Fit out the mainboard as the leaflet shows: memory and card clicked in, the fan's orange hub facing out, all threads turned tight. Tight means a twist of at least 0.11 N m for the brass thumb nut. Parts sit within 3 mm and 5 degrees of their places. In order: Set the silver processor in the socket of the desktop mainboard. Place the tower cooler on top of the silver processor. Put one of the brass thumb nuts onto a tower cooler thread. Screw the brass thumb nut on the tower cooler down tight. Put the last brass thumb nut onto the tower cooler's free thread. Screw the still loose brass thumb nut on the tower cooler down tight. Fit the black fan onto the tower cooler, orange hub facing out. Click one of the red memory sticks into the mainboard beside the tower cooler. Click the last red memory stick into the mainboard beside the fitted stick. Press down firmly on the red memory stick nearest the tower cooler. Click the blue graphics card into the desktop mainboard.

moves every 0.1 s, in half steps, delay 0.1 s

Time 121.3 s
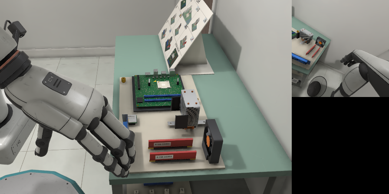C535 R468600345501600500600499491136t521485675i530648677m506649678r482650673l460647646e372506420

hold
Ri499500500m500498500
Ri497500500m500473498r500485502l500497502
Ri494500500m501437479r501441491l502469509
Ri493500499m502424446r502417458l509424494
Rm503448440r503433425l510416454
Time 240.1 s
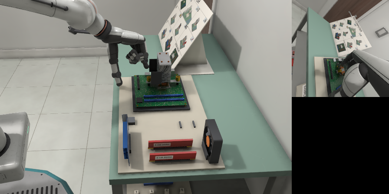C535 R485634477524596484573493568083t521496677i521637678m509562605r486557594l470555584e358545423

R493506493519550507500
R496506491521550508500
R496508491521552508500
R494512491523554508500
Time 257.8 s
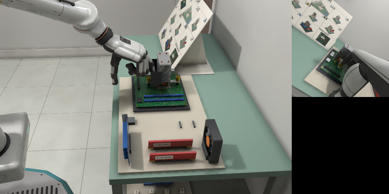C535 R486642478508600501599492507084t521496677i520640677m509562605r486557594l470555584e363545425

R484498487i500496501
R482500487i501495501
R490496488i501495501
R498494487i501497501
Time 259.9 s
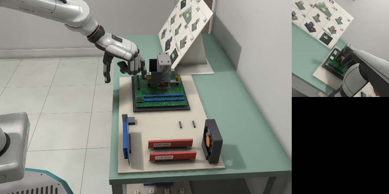C535 R480642483507600500600493506081t521496677i524634679m509562605r486557594l470555584e361545424

R515500507i500504499
R518498503
R516498499i498502500
R517498497
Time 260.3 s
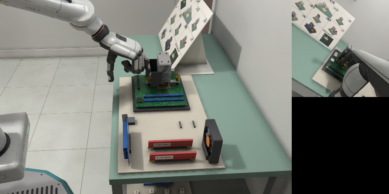C535 R483642484507600500600493507083t521496677i524637678m509562605r486557594l470555584e364545426

R516498493i497502500
R512500488
R509500483i498499500
R505498483
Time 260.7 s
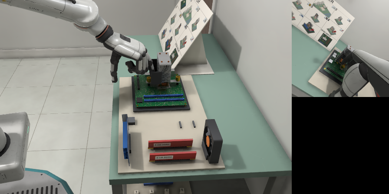C535 R486642482507600500600493507084t521496677i521640678m509562605r486557594l470555584e365545426

R502498480i499498500
R502498480i499497500
R505496485
R508492491
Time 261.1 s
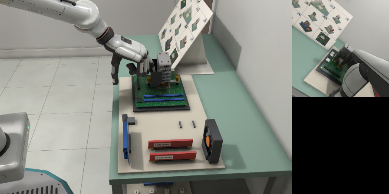C535 R487642478507600501600493506083t521496677i520637678m509562605r486557594l470555584e364545426

R505476495498496498500i501500500
R498460498494490497500t500502500i501496500
R494446501487474496500t500508500i501491500
R495440503479456494500t500511500i500487500
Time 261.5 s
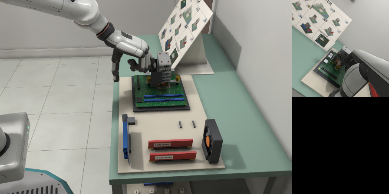C535 R487635478509599496598491517077t521499677i521632678m509562605r486557594l470555584e362545424

R497442504477446492500t500511500i500487500
R501446504477446492500t500510500i500487500
R507458507477446490500t500510500i500487500
R514466511478446488500t500510500i500488500
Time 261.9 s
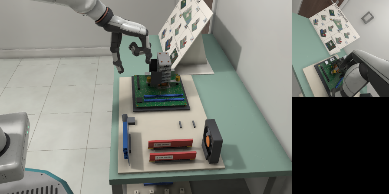C535 R488623479520597484583492556054t521513677i521614678m509562605r486557594l470555584e359545423

R517484509482448487500t500509500i500488500
R515500509486452485500t500510500i500488500
R513516506488456486500t500510500i500490500
R509524504490460486500t500510500i500495500
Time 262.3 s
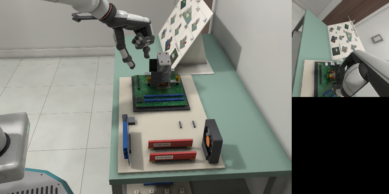C535 R492622481537591482556493582034t521526677i521599678m509562605r486557594l470555584e360545424

R506528501495464485500t500511500i500497500
R502530498497468485500t500503499i500494499m500500499r500500499
R498532498496468487500t500501500i500499500m500500501r500501500
R497534495496468487500t500502500i500499500m500500501
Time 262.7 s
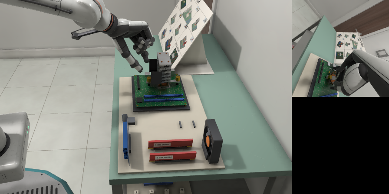C535 R494628482551585489532493594024t521533676i522595678m509562605r486557594l470555584e361545424

R497534495495468485500t501510499i501494499m500500498r500501498l500500498
R499534496495468485500t500502500i500501500m499500500r499500500l500500501
R499538496495466485500m500500501l500500501
R503538494497468485500
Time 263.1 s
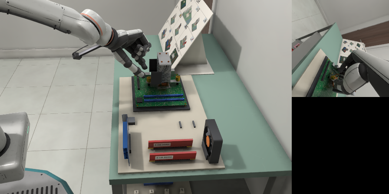C535 R494635482562579500508494600020t522537677i522595678m509562605r486557594l470555585e364545425

R513534496498476489500
R521524498499488496500
R514512499498496498500
hold
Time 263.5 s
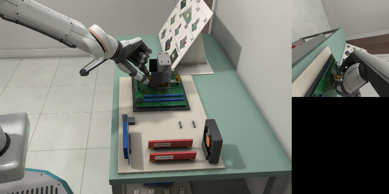C535 R498641482566575506496496600022t521536677i522596678m509562606r485557594l470555585e371545426

hold
hold
hold
R502502498499488504500t500506500i500496500
R505504497499478506500
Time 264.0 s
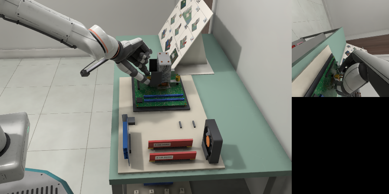C535 R498641482566575506495496600022t521536677i522596678m509562606r485557594l470555585e372545426

R507506495499476506500t500505500i500496500
R507504495499476504500t500504500i500496500
R505502495499478504500t500504500i500496500
R503500494499480506500t500504500i500496500
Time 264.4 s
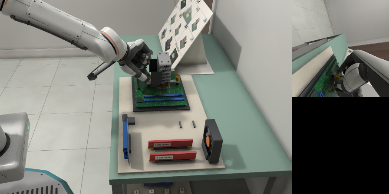C535 R499642482561577517477497597012t522543677i522591678m509562606r485557594l470555585e380547426

R500498498t500504500i500495500
Rt500504500i500495500
Rt499505500i500495500
Rt499500500i500495500
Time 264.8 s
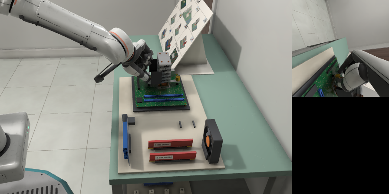C535 R499642482558579521471497596005t522547677i522585678m509562606r485557594l470555585e383548426

R498498500i501495500
R498498500502502498500t500503499i500499500
R498500502501516496500t502516496i502489496m500500498r500500498l500500498
R499500506501532494500t503527491i504478491m500499495r500500496l501500496
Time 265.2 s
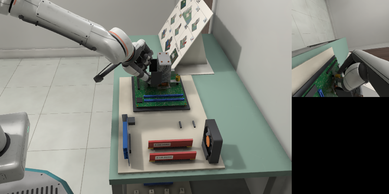C535 R499642482559578520473496596003t521548677i523582679m509562606r485557594l470555585e381547426

R498498510502544490500t504534487i506470487r500500496l501501496
R498500510500550488500m500500495r500500496l501501496
R498498510500548488500i505472488m500500495r500500496l501501496
R499498508500542490500i505473488r500501496
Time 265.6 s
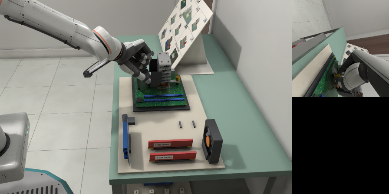C535 R499642483567575499505496600001t521549677i523580677m509562599r486557589l470556579e370545426

R499500504499526494500m500500496r500501496l501501497
Rt504535486i494474487m500500496r500501496l500501497
Rt506535486i491475488m500500496r500501496l500501497
Rt507535487m500501496r500501496l500501497
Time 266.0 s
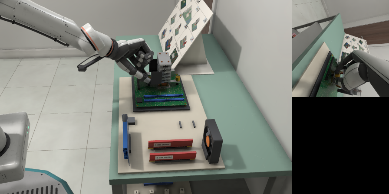C535 R500642483569572489520495598000t521548677i536577677m509561594r486558583l470558575e367545426

hold
Rt511534486i500474488m500502498r500502498l500501498
Rt505518495i500486495m500500499r500501500l500501500
R500494500t499500500i501500500m500499501r500499501l500499501
